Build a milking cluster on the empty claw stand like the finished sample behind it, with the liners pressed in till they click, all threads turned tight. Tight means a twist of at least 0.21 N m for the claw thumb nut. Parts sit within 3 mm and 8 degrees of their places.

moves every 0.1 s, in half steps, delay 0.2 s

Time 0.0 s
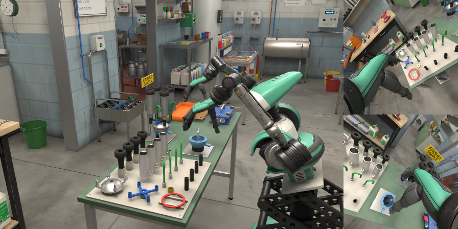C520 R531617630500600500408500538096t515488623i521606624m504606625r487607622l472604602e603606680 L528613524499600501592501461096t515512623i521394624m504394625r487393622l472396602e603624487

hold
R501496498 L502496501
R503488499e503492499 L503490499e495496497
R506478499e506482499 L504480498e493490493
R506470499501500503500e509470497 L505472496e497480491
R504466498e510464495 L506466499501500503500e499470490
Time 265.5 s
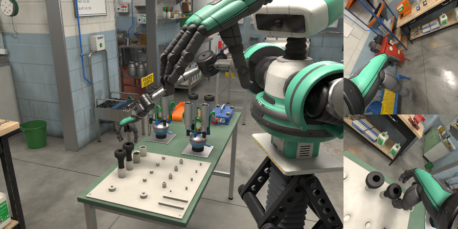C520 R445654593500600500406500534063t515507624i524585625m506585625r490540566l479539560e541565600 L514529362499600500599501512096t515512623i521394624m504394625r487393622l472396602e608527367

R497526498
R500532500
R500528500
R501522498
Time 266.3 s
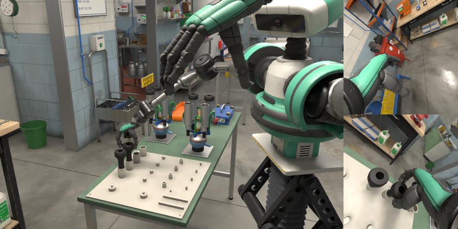C520 R444662592500600500406500534063t515507624i524585625m506585625r490540566l479539560e538568597 L514529362499600500599501512096t515512623i521394624m504394625r487393622l472396602e608527367

hold
Rt500507500i500494500m500495500
hold
Rt500506500i500495500m500495500
Rt500505500i500495500m500495500
Rt500500501i500495500m500495500
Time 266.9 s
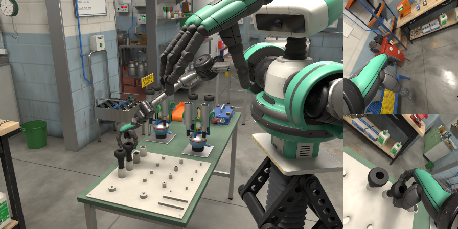C520 R445662592500600500406500534054t515512624i524580625m506582625r490540566l479539560e538569597 L514529362499600500599501512096t515512623i521394624m504394625r487393622l472396602e608527367

Rt500509500i499496500
Rt502532494i498488498m500488497r500500497l500500498
Rt505550482i498478495m500479493
R500486500t506553477i498473493m500475491r500500497l501500497
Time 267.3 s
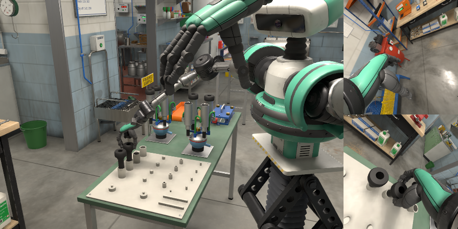C520 R445662592500600500406500534050t515513624i524577625m506578625r490540566l479539560e538568597 L514529362499600500599501512096t515512623i521394624m504394625r487393622l472396602e608527367

R500462500t506554475i497470491m499471489r500500497
R497430501r500500497l501500497
R500406500r500500497
R502388501500504500500r500500497l500500498e530458524
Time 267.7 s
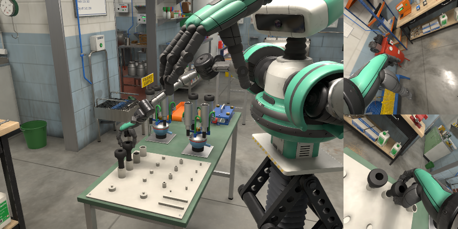C520 R445659592500600500406500534045t515517624i525577625m506578625r490540562l479539556e540567599 L514529362499600500599501512096t515512623i521394624m504394625r487393622l472396602e608527367

R508380505500506500500r500501497l500500498
R522382514498510499500
R544392528499514497500
R567406541501516498500r499501498l500501499
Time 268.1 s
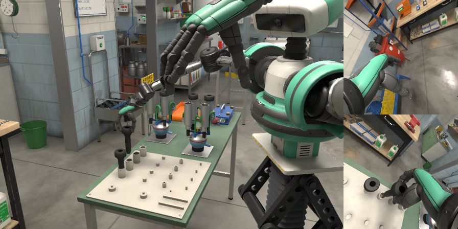C520 R445637593500600500407500536045t516518624i524577625m504578625r491540559l479539553e546560604 L514529362499600500599501512096t515512623i521394624m504394625r487393622l472396602e608527366

R583422552501516498500
R592432557501516498500
R595436559499514497500t505552475r500502499l500501499
R595438559498512499500
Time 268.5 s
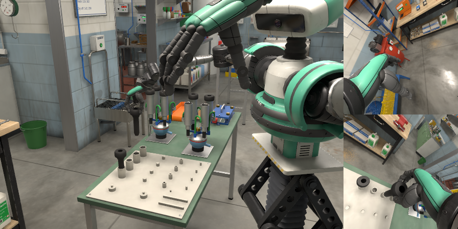C520 R458617601500600501411500546045t516518624i524577625m504578625r490541557l479540552e562558611 L514529362499600500599501512096t515512623i521394624m504394625r487393622l472396602e608527366

R593440558498512499500
R593440558499512497500e585534501
R595440559499512497500e581534496
R597442560501514498500e575530491
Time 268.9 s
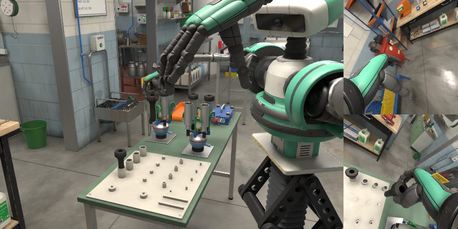C520 R477604613500600500416500554045t516518624i524577625m504578625r490543556l478541551e582562615 L514529362499600500599501512096t515512623i521394624m504394625r487393622l472396602e608527366

R597446563501516498500e570524488
R597452563499518497500e562524485
R598460566499522497500e559520483
R591476561501524498500t504552476l500501500e552520482
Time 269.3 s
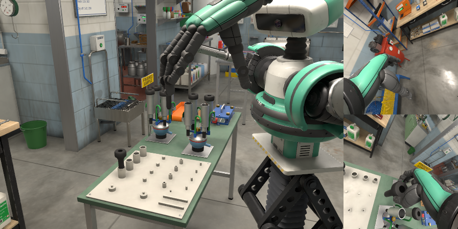C520 R497592626500600501422500562045t516518624i524577625m504578625r490543556l478541551e598569613 L514529362499600500599501512096t515512623i521394624m504394625r487393622l472396602e608527366

R580494554501524498500e545518482
R555502536501518498500
R525504516
hold
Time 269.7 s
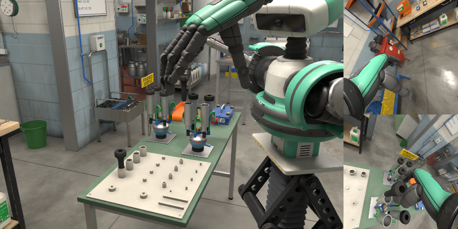C520 R516587638501600501433500574045t515518624i524577625m504578625r490543556l478542551e609573609 L514529362499600500599501512096t515512623i521394624m504394625r487393622l472396602e608527366

hold
hold
R504508498
R505518496496500502500
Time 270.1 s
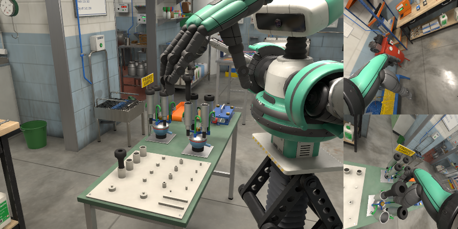C520 R519588640501600501436500576045t515518624i524576625m504578625r490543556l478542551e611574609 L514529362499600500599501512096t515512623i521394624m504394625r487393622l472396602e608527366

R504526498
R501530498
R500544500
R500556500e515510491
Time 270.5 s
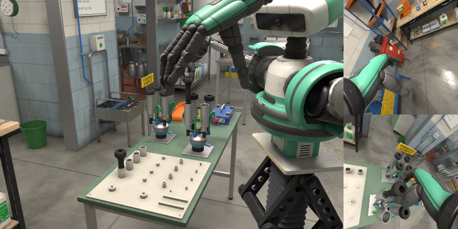C520 R520591640501600499436501576045t515518624i524576625m504578625r490543556l478542551e613574608 L514529362499600500599501512096t515512623i521394624m504394625r487393622l472396602e608527366

R503564499e518518488
R503566499
R501562498t503552475
R500558500
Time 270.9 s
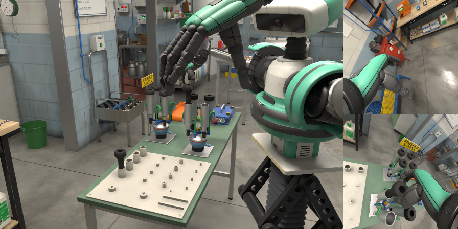C520 R520602640501600499435501576045t515518624i524576625m504578625r490543556l478542551e616577606 L514529362499600500599501512096t515512623i521394624m504394625r487393622l472396602e608527366

R502548501
R502540501
R501530498e503510495
R501526498t508553476
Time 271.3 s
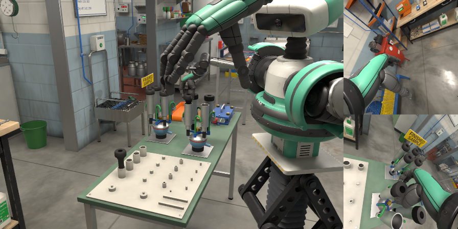C520 R520614640501600499435501576045t511517624i524575625m504578625r490543556l478542551e619577604 L514529362499600500599501512096t515512623i521394624m504394625r487393622l472396602e608527366

R500520500
R502520501
R503526499t509553476i497473492
R503530502
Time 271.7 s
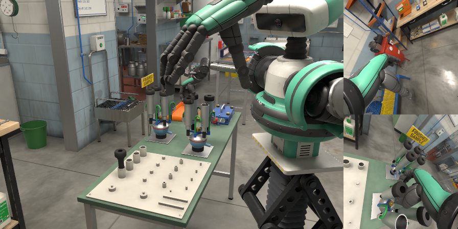C520 R520619640500600500435500576045t511517624i524575625m504578625r490543556l478542551e619579604 L514529362499600500599501512096t515512623i521394624m504394625r487393622l472396602e608527366

R502532504
R504534505
hold
R504532505498502496500
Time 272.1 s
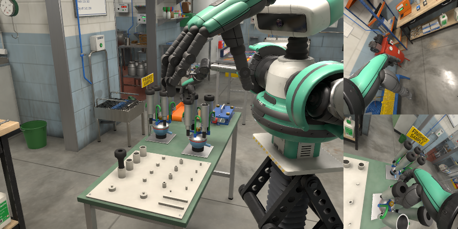C520 R519619639499600501435499576044t511517624i525575625m504578625r490543556l478542551e619578604 L514529361499600500599501512096t515512623i521394624m504394625r487393622l472396602e608527366

R504524505
R504518505
R504510505
R502506504
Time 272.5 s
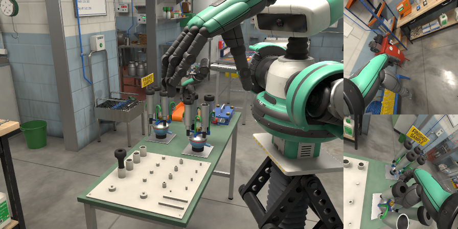C520 R519619639500600501436499577044t511517624i525575625m504578625r490543556l478542551e619578604 L514529361499600500599501512096t515512623i521394624m504394625r487393622l472396602e608527366

R503504502498500499500
hold
hold
R500506500
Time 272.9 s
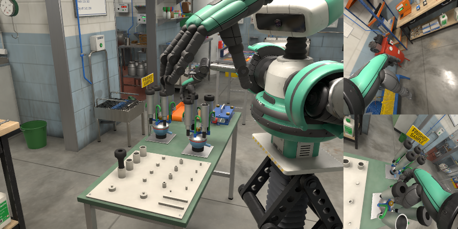C520 R520619640500600500436500577044t511517624i525575625m504578625r490543556l478542551e619578604 L514529362499600500599501512096t515512623i521394624m504394625r487393622l472396602e608527366

R499500502500500500500
hold
hold
hold
hold
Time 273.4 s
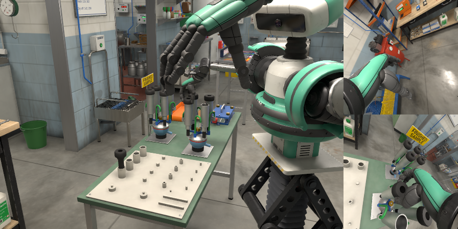C520 R520619640500600500436500576044t511517624i525575625m504578625r490543556l478542551e619578604 L514529362499600500599501512096t515512623i521394624m504394625r487393622l472396602e608527366

R500500500
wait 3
Rt506543485i497479495m501478493
R500502500t502515498i499493499m501492499
R501504498t500499500i500501500m499500500
Ri500501500m499501500
R502504501t500499500i500502500m500502500
Rt500499500i500502500m500502500
Rt501495499i499505500m500505500r500499501l500499501
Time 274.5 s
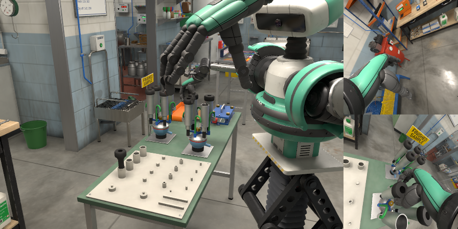C520 R520619639500600500436500576049t511514624i525576625m504580625r490543556l478542551e619578604 L514529362499600500599501512096t515512623i521394624m504394625r487393622l472396602e608527366

Rt502491500i499510500m501510500r500499502l500500503
Rt503494500m501507500r500498506l500499504
Rt502498501i499504500m502502500r500499504l501497504
Ri499499500m501498500r500499507l501498505
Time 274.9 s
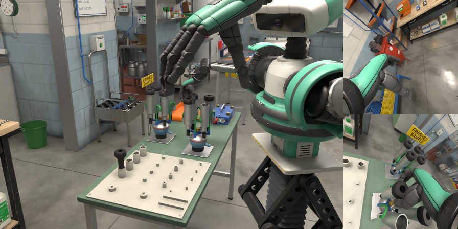C520 R520620640500600500436500576060t512509624i525583625m504586626r490542557l478541552e619578604 L514529362499600500599501512096t515512623i521394624m504394625r487393622l472396602e608527366

R500498500t501501500m501497500r500499505
R500494500t501501500m500497500r500499503
R500480500r500500501l501500501
R498460499
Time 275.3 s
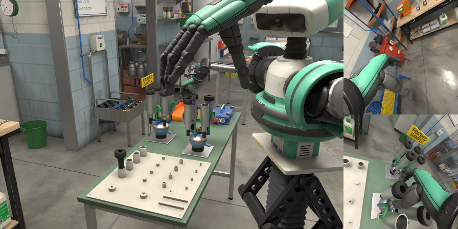C520 R520619640500600500436500576064t514507625i524586625m506588626r490540565l478539558e619578604 L514529362499600500599501512096t515512623i521394624m504394625r487393622l472396602e608527366

R495436497498504499500
R487420491498508499500e473492516
R459430468501514498500
R429456444501518498500
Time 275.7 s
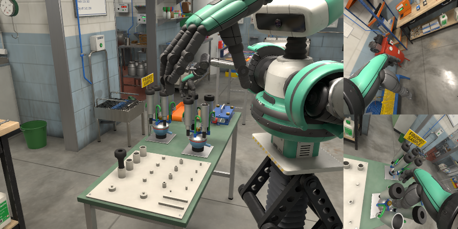C520 R520612639500600500436500577063t515508624i524585625m506586626r490540566l479539559e618576605 L514529362499600500599501512096t515512623i521394624m504394625r487393622l472396602e608527366

R410498430501520498500
R405532426500518500500
R406554425500514500500
R409562427502512501500
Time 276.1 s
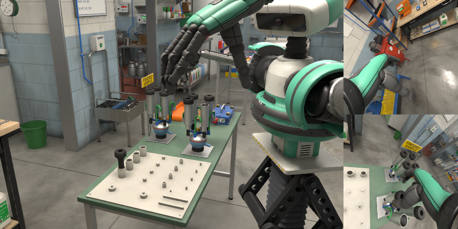C520 R507602630501600500446501584063t515508624i524585625m506586626r490540566l479539559e604571611 L514529362499600500599501512096t515512623i521394624m504394625r487393622l472396602e608527366

R411564428502514501500
R411566431502514501500
R413568432500514500500
R413570432499514502500
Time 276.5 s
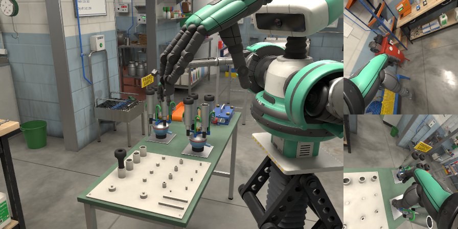C520 R488615614501600500455500589063t515508624i524585625m506586626r490540566l479539559e581563615 L514529362499600500599501512096t515512623i521394624m504394625r487393622l472396602e608527366

R414570430501514503500e370480451
R414570430502514501500e372490436
R411568431502516501500e377502421
R412570429501516503500e383520408
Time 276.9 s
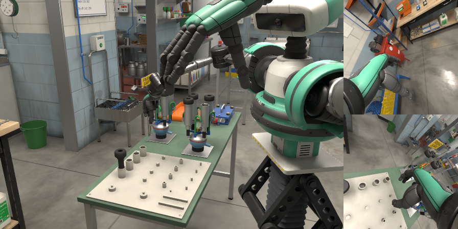C520 R469630599501600500464501593063t515508624i524585625m506586626r490540566l479539559e554557608 L514529362499600500599501512096t515512623i521394624m504394625r487393622l472396602e608527366

R411566428501516503500e398530396
R416564431500514500500
R425552439499512502500
R441544452501508503500
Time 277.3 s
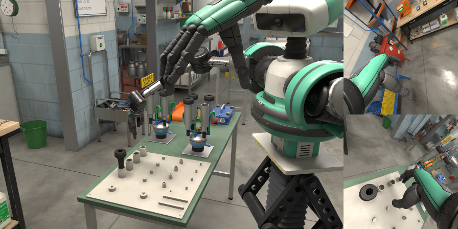C520 R451645585501600500476500597063t515508624i524585625m506586626r490540566l479539559e529561589 L514529362499600500599501512096t515512623i521394624m504394625r487393622l472396602e608527366

R468524472501504503500
R489508491
hold
R501498503500500500500
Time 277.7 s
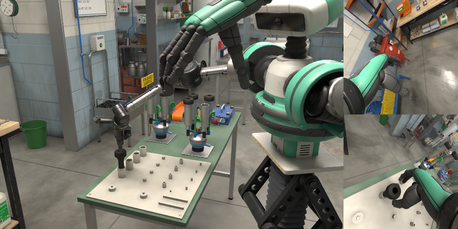C520 R439654574501600500483500598063t515508624i524585625m506586626r490540566l479539559e518570569 L513529362499600500599501512096t515512623i521394624m504394625r487393622l472396602e608527366

hold
hold
R497510498
R497522498
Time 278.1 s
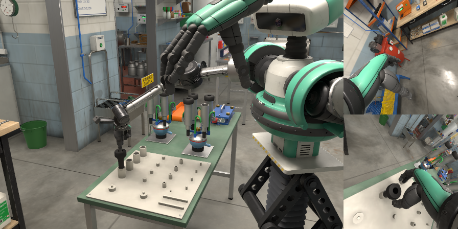C520 R439654575501600500483500599063t515508624i524585625m506586626r490540566l479539559e518571569 L514529362499600500599501512096t515512623i521394624m504394625r487393622l472396602e608527366

R497530498
R498530499
R500526500
R500520500
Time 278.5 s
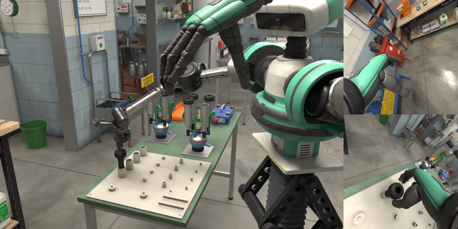C520 R438658574501600500483500599063t515508624i524585625m506586626r490540566l479539559e518574566 L514529362499600500599501512096t515512623i521394624m504394625r487393622l472396602e608527366

R500508500
hold
hold
hold
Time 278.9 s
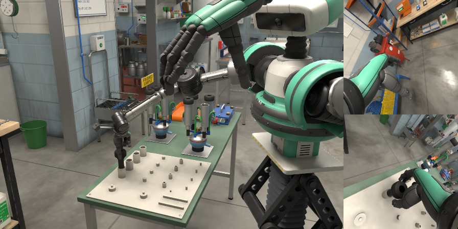C520 R438663574501600500483500598063t515508624i524585625m506586626r490540566l479539559e518577564 L514529362499600500599501512096t515512623i521394624m504394625r487393622l472396602e608527366

Rt500502500i500497500m500497500
R500500500t500504500i500495500m500495500
Rt500504500i500495500m500495500
Rt500504500i500495500m500495500
Rt500504500i500495500m500495500
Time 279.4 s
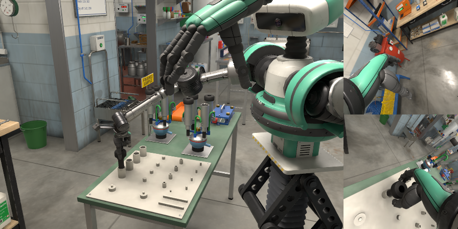C520 R438662574501600500483500599058t515509624i523583625m506583626r490540566l479539559e518577564 L514529362499600500599501512096t515512623i521394624m504394625r487393622l472396602e608527366

Rt500504500i500495500m500494500
Rt500499500i500495500m500499500
Rt501520497i499491499m500491497r500500499l500500499
Rt503541488i498482495m500481493r500500497l500500498
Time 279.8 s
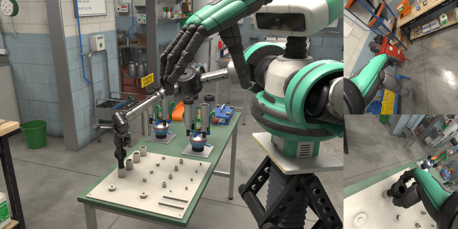C520 R438662574501600500483500599050t515512625i524577625m506578626r490540566l479539559e518577564 L514529362499600500599501512096t515512623i521394624m504394625r487393622l472396602e608527366

Rt506555477i497474492m499474490l500500497
R500494500m499474490r500500497
R500472500t506554476i497471491m499471489r500500497l501501498
R499444502i498471491r500500497l501501498
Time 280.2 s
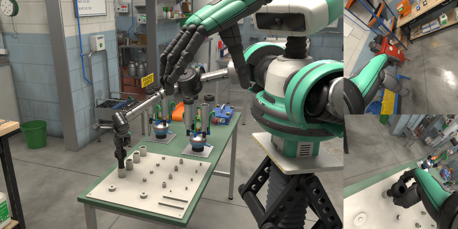C520 R438663574501600500483500599045t515515624i523575625m506577625r490540563l479539557e518577564 L514529362499600500599501512096t515512623i521394624m504394625r487393622l472396602e608527366

R499416502500494500500r500500497l501501498e505440544
R502398501500482500500r500500497l500500498e512426558
R515396510500460500500
R536406521498442499500r500501498l500500498
